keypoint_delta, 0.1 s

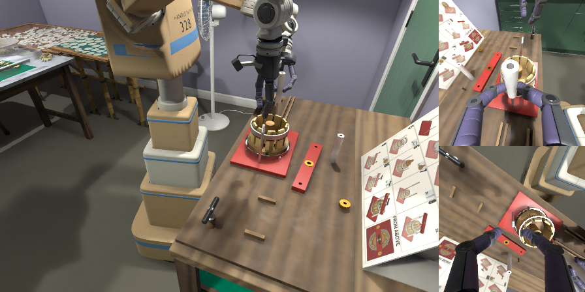R 116 345 619, 0 100 1, -13 -1 99, 34, tips 0 -26 146, 0 25 147. L 203 379 815, -14 61 -78, -99 0 17, 13, tips 0 15 146, 0 -15 146. Base. Camera 1394, 0 61 79, 100 0 0

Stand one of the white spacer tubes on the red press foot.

R501500499500501497499501505t500500500i500500500 L500537501514502498489502503t500482492i500524488 B500500500
